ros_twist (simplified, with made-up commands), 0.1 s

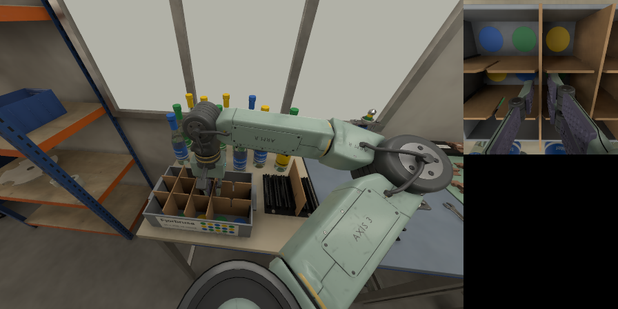R 519 98 92, 0 0 -100, 1 100 0, 18. Base. Head 6 42. Camera 239 9 506, 74 8 -67, 11 -99 0

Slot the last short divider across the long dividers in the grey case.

twist: {linear: {x: 0.000, y: 0.000, z: 0.029}, angular: {x: 0.00, y: 0.00, z: 0.00}}
gripper: {position: 0.018}
cmd_vel: {linear: {x: 0.000, y: 0.000}, angular: {z: 0.00}}
head: {pan: 0.00, tilt: 0.00}
